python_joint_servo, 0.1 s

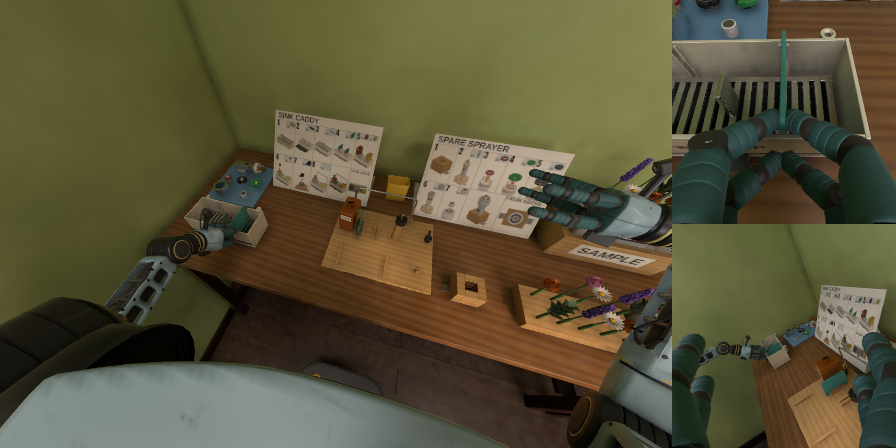R joints 17 28 22 102 -71 91 -118, 478 -248 421, 31 95 -7, 86 -31 -41, 112, tips 19 -66 131, 19 66 131, -19 66 131, -19 -66 131. L joints -28 34 21 102 51 -37 72, 445 467 83, 74 0 -68, -3 -100 -3, 0, tips 19 6 131, 19 -8 132, -19 -7 130, -19 4 131. Torso joints 865. Base. Camera 124 19 697, 58 15 -80, 25 -97 0
right.servo_j([0.289, 0.489, 0.386, 1.786, -1.247, 1.586, -2.067])
right.gripper.move(0.112)
right.move_thumb(0.019, -0.066, 0.131)
right.move_index(0.019, 0.066, 0.131)
right.move_middle(-0.019, 0.066, 0.131)
right.move_ring(-0.019, -0.066, 0.131)
left.servo_j([-0.497, 0.599, 0.365, 1.788, 0.892, -0.653, 1.251])
left.gripper.move(0.000)
left.move_thumb(0.019, 0.006, 0.131)
left.move_index(0.019, -0.008, 0.132)
left.move_middle(-0.019, -0.007, 0.130)
left.move_ring(-0.019, 0.004, 0.131)
torso.move(0.865)
base.move(0.000, 0.000, 0.000)

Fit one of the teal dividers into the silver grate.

left.move_thumb(0.019, 0.008, 0.131)
left.move_index(0.019, -0.010, 0.132)
left.move_middle(-0.019, -0.009, 0.130)
left.move_ring(-0.019, 0.006, 0.131)
